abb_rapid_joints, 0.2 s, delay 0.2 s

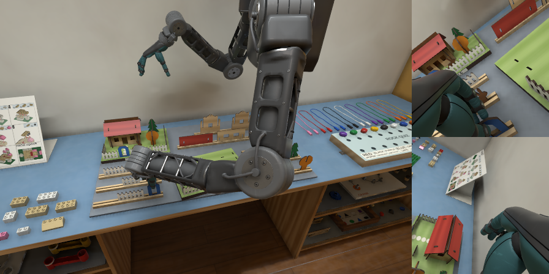R joints 12 19 -22 132 7 -101 30, 459 -160 356, 0 0 -100, 100 0 0, 96, tips 15 -12 123, 21 106 124, 4 106 125, -13 107 122. L joints -1 40 -27 96 68 -54 -60, 396 217 79, 1 0 -100, -33 95 0, 7, tips 16 -38 124, 21 -60 125, 4 -58 124, -10 -40 67. Torso joints 603. Base. Camera 149 807 705, 7 -82 -57, -100 -9 0
T_ROB_R: MoveAbsJ [11.5,19.4,-22.0,131.7,6.8,-100.6,29.6], vmax, fine, tool0;
T_ROB_R: g_MoveTo 96.0;
T_ROB_R: Set_thumb [14.9,-12.0,123.1];
T_ROB_R: Set_index [21.1,105.6,124.2];
T_ROB_R: Set_middle [3.9,106.3,125.3];
T_ROB_R: Set_ring [-12.5,106.7,121.6];
T_ROB_L: MoveAbsJ [-1.1,40.2,-27.1,96.0,67.7,-53.5,-60.1], vmax, fine, tool0;
T_ROB_L: g_MoveTo 6.7;
T_ROB_L: Set_thumb [15.5,-37.6,124.2];
T_ROB_L: Set_index [21.3,-60.3,125.4];
T_ROB_L: Set_middle [4.2,-58.3,124.5];
T_ROB_L: Set_ring [-10.0,-40.3,66.5];
Set_torso [603.3];
Set_base [0.0,0.0,0.0];

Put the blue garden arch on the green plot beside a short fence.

T_ROB_L: g_MoveTo 0.0;
T_ROB_L: Set_thumb [16.9,-47.6,122.0];
T_ROB_L: Set_index [20.5,-52.2,124.2];
T_ROB_L: Set_middle [4.3,-51.3,122.4];
T_ROB_L: Set_ring [-9.8,-40.0,66.2];
Set_base [-0.2,-0.1,0.0];
